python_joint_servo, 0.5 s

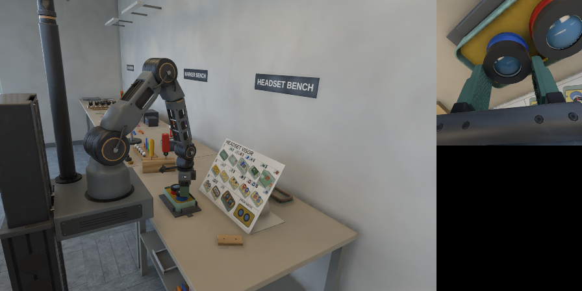R joints -15 35 131 0 15 -140, 376 82 80, 0 0 -100, 43 90 0, 54. Torso joints 585. Base. Camera -47 -870 610, 50 82 -29, 86 -51 5
arm.servo_j([-0.256, 0.609, 2.282, -0.007, 0.253, -2.436])
arm.gripper.move(0.054)
torso.move(0.585)
base.move(0.000, 0.000, 0.000)

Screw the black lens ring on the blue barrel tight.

arm.servo_j([-0.244, 0.600, 2.308, 0.002, 0.227, -1.911])
arm.gripper.move(0.047)
